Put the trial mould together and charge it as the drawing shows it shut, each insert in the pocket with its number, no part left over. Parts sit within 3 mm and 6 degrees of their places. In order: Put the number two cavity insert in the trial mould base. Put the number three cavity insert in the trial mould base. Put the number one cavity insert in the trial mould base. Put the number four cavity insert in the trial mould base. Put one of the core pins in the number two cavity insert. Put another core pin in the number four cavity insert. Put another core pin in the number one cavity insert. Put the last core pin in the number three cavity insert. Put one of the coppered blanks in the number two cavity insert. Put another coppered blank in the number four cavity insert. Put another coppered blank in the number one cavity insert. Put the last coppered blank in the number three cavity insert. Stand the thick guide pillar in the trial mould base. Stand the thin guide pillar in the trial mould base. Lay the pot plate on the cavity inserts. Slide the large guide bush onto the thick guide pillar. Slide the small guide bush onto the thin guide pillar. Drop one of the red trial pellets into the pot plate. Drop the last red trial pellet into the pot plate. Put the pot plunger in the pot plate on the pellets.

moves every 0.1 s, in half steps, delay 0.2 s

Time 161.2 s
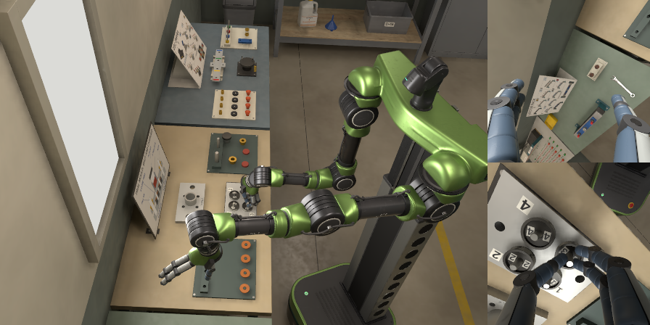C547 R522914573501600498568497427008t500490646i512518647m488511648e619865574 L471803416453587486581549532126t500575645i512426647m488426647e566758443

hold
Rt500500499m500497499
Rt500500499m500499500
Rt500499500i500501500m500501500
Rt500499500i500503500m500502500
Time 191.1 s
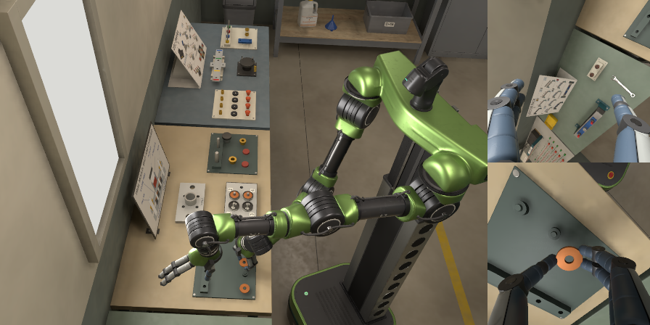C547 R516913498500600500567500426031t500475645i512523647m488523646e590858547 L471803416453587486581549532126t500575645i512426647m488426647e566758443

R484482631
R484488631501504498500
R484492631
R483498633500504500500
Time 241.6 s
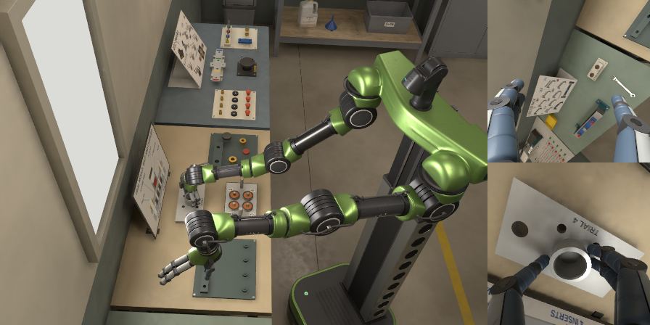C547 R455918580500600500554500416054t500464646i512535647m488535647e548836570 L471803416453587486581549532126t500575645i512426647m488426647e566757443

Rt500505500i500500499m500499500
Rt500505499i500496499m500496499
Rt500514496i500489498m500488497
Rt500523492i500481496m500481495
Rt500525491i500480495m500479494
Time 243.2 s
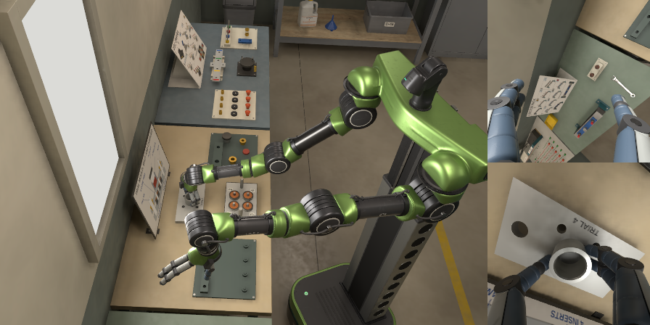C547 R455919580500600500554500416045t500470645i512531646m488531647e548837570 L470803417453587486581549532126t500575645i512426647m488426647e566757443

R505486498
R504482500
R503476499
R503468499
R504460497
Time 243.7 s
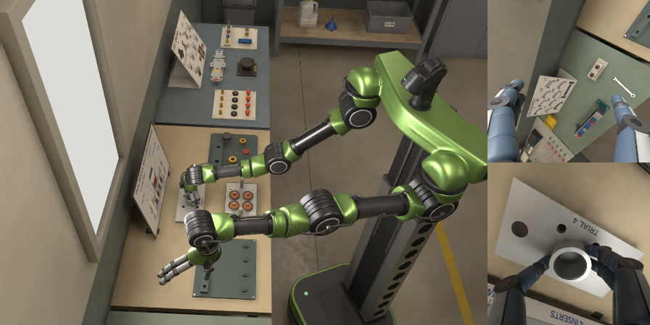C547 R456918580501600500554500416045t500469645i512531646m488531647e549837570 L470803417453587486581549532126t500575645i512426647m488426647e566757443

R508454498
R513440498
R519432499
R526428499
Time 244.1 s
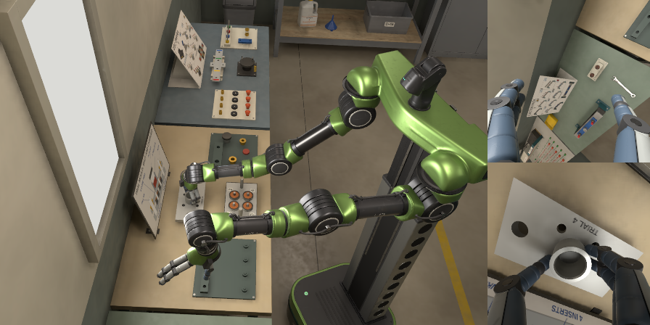C547 R456915580500600500554500416045t500470645i512531647m488532647e551839570 L470803417453587486581549532126t500575645i512426647m488426647e566757443

R540424498
R557418497
R574416498
R590420500500502500500
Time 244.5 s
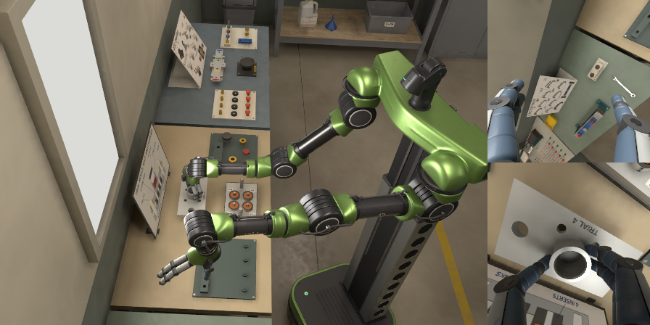C547 R460904580500600500554500416045t500470645i512531647m488532647e559846570 L470803417453587486581549532126t500575645i512426647m488426647e566757443

R604432499
R616442499
R626458497
R630472498
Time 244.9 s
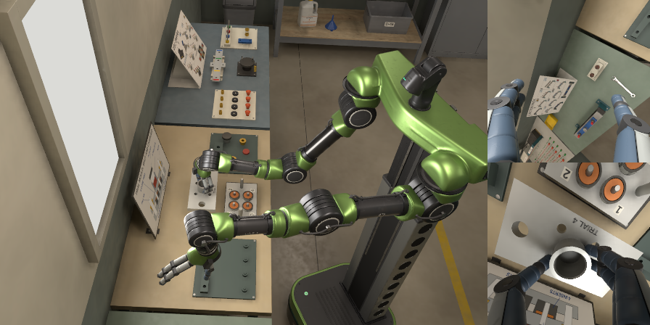C547 R475893581500600500554500416045t500470645i512531647m488532647e573855571 L470803417453587486581549532126t500575645i512426647m488426647e566757443

R627486498500502500500
R618494498
R605498497
R589498497
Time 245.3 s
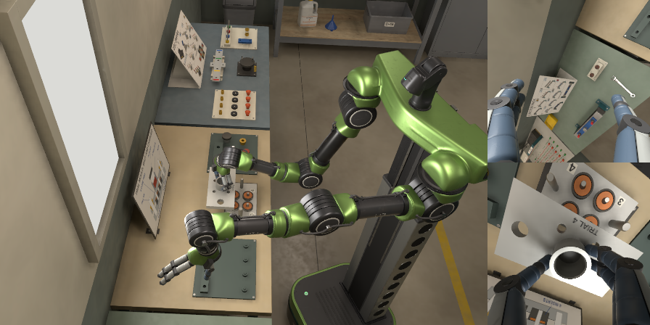C547 R496890580499600500553500415045t500470645i512531647m488532647e591862571 L470803417453587486581549532126t500575645i512426647m488426647e566757443

R570498498499502497500
R551500499
R533502498
R520502497500500500500
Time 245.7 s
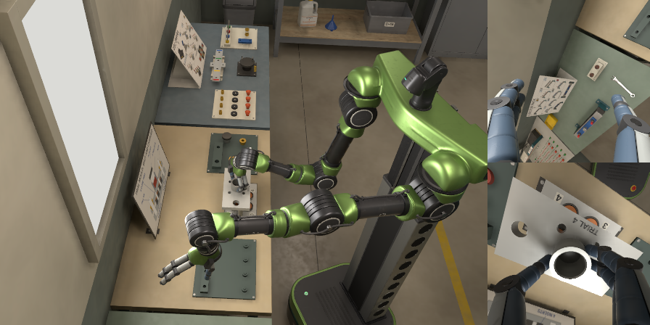C547 R510891580500600500553500415045t500470645i512531647m488532647e602864572 L471803417453587486581549532126t500575645i512426647m488426647e566758443

R510498499
hold
hold
hold
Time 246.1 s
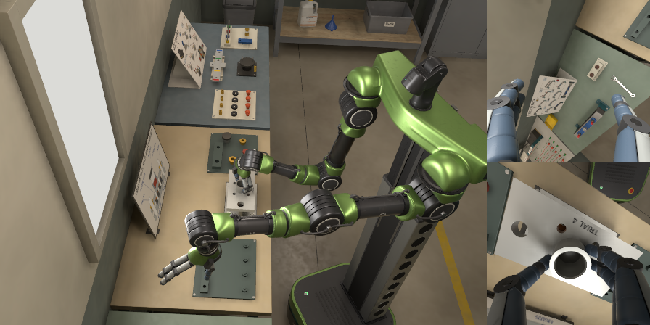C547 R513893580500600500553500415045t500470645i512531647m488532647e605865572 L471803417453587486581549532126t500575645i512426647m488426647e566758443

hold
hold
R503490499
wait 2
R504490497t500524493i500479494m500479494
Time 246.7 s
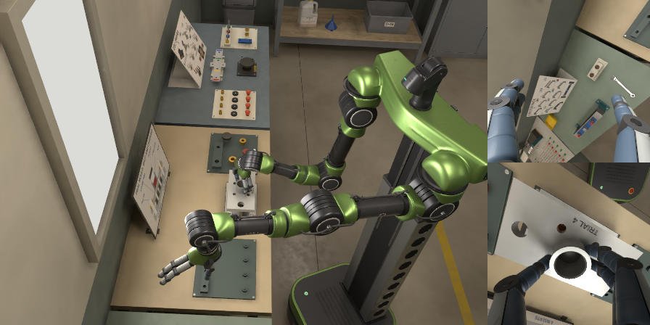C547 R513893580500600500553500415045t500470645i512531647m488532647e605865572 L471803417453587486581549532126t500575645i512426647m488426647e566758443

hold
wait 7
R503490499
R503494499
R504500500
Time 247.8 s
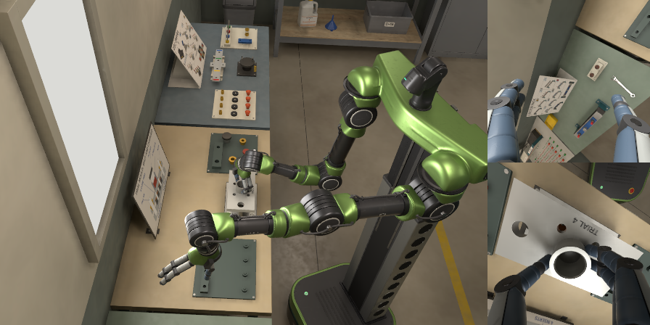C547 R513894580500600500553500415045t500470645i512531647m488531647e605865572 L471803417453587486581549532126t500575645i512426647m488426647e566758443

R504502500498500499500
R504502500
R503498499
R504496497
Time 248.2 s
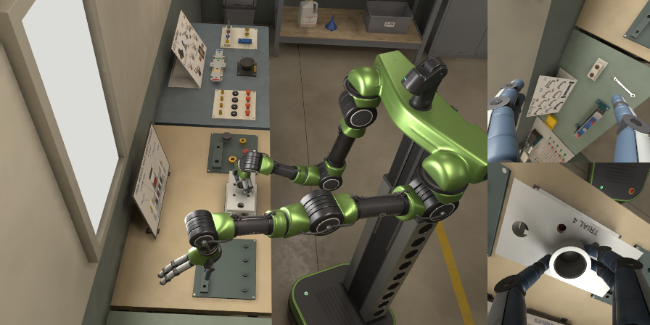C547 R513896581501600499553499415045t500470645i512531647m488531647e605865572 L471803417453587486581549532126t500575645i512426647m488426647e566758443

R504496497
R504496497
R503498499
R503500499
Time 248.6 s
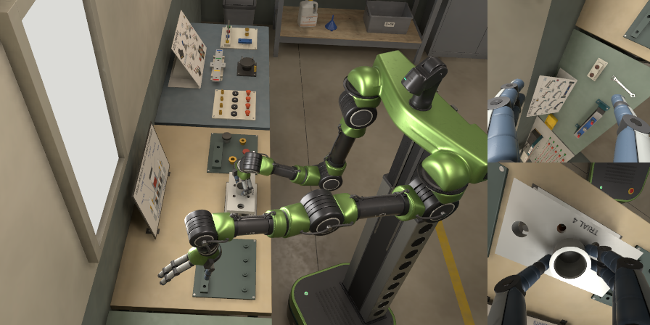C547 R513897580501600499553499415045t500470645i512531647m488531647e606865572 L471803417453587486581549532126t500575645i512426647m488426647e566758443

R503502499
R504502497
R504502497
R505502498
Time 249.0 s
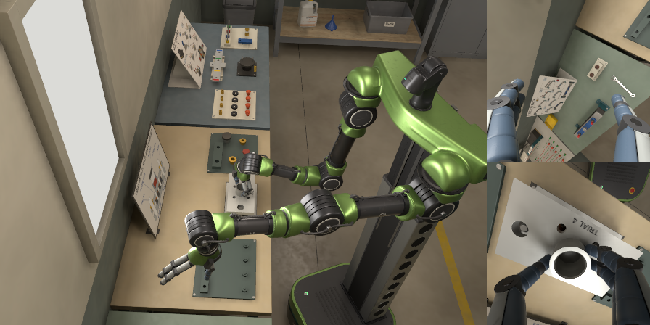C547 R513899580501600499552499415045t500470645i512531647m488531647e606865572 L471803417453587486581549532126t500575645i512426647m488426647e566758443

R504502500
R504502500
R503502499
R504502497
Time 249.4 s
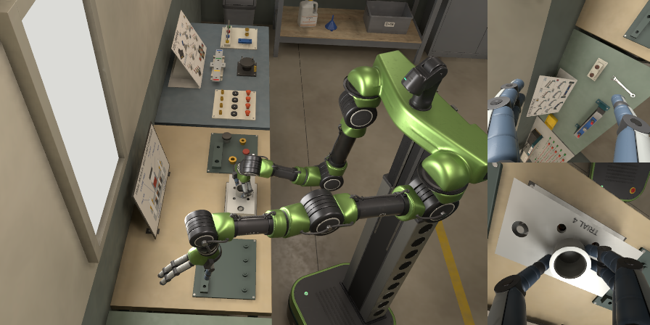C547 R513902580501600499553499415045t500470645i512531647m488531647e607865573 L471803417453587486581549532126t500575645i512426647m488426647e566758443

R504502497
R504500497
R503494499
hold
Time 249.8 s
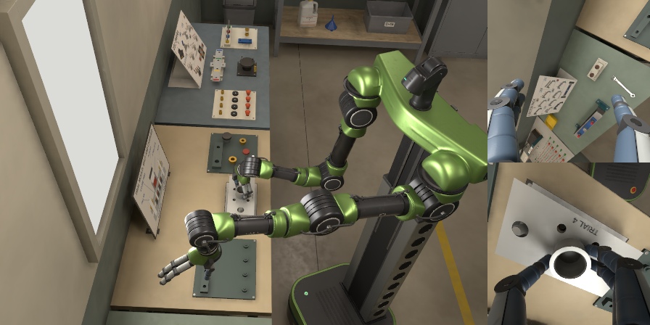C547 R513904580501600499553499415045t500470645i512531647m488531647e607865573 L471803417453587486581549532126t500575645i512426647m488426647e566758443

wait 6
R504490497
R504492497502500501500
R504494497
R504494497
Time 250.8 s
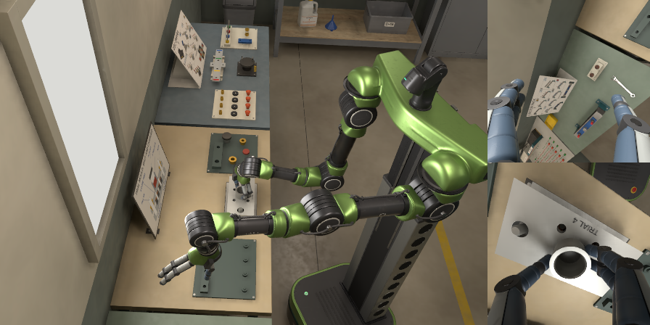C547 R513904580501600499553499415045t500470645i512531647m488531647e607865573 L471803417453587486581549532126t500575645i512426647m488426647e566758443

R503494499500500500500
R503496499
R504498500
R504498500
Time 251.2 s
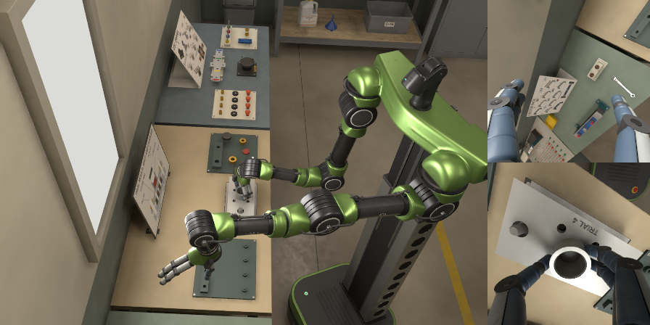C547 R513905580501600500553499415045t500470645i512531647m488531647e608865573 L471803417453587486581549532126t500575645i512426647m488426647e566758443

R504498500
R503498499
R504498497
R504496497
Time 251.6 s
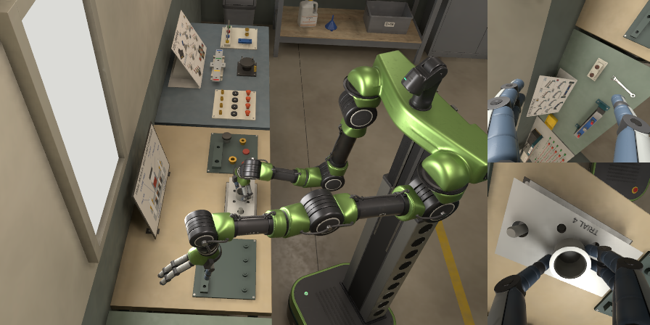C547 R513907580501600499553499415045t500470645i512531647m488531647e608865573 L471803417453587486581549532126t500575645i512426647m488426647e566758443

hold
R503490499
hold
hold
